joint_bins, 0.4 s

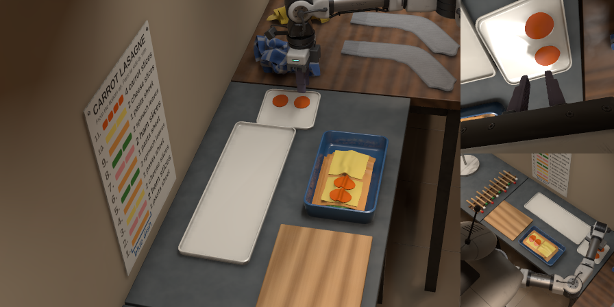R joints 67 87 -91 86 -91 90 -160, 758 -236 881, -2 2 -100, -3 -100 -2, 26. Torso joints 650. Base. Camera 403 1284 1980, 27 -72 -64, -96 -28 -9

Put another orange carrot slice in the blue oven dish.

124 129 128 111 130 129 97 60 128 128 128 128
